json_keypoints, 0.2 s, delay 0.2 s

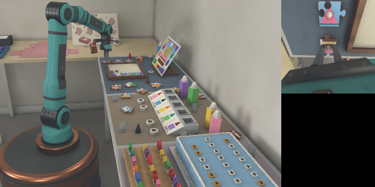R 597 345 32, 0 0 -100, -16 -99 0, 27. Base. Camera -400 -1533 710, 52 74 -41, 82 -57 2
{"arm": {"points": [597.2, 344.7, 152.4, 600.5, 368.4, 32.5, 593.1, 321.8, 32.4]}, "base": [0.0, 0.0, 0.000]}

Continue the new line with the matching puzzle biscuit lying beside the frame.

{"arm": {"points": [597.1, 344.3, 145.0, 600.5, 368.0, 25.0, 593.2, 321.4, 24.9]}, "base": [-0.1, 0.2, 0.000]}
